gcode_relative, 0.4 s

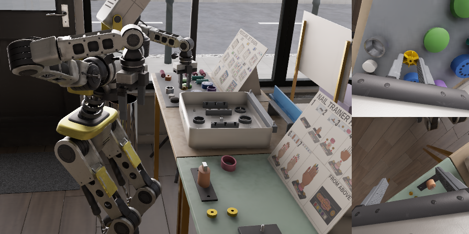R 295 -360 265, 0 0 -100, 0 100 0, 110. L 184 472 39, 0 0 -100, 68 73 0, 32. Base. Camera 765 -1352 740, -29 86 -42, 94 34 4

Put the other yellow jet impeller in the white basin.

T2 G91 G1 X62.4 Y-32.6 Z42.7 A0.0 B0.0 C0.0 S23.9
